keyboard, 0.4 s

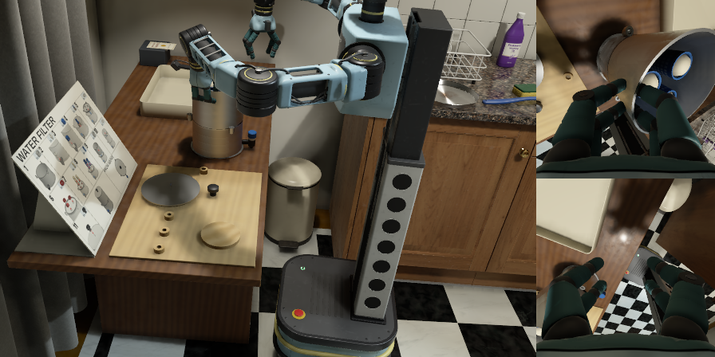R 20 640 1786, -1 100 0, 92 1 38, 55, tips 18 -36 131, 19 36 131, -19 36 131, -19 -36 131. L -129 668 1454, 13 91 40, 27 -42 87, 0, tips 18 7 130, 19 -5 130, -19 -5 130, -19 7 131. Base. Camera 1681, 4 54 84, 100 -7 0

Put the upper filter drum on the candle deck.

L> d1 f1 w3 k3 j1 index 0 0 -1 ring 0 0 -1
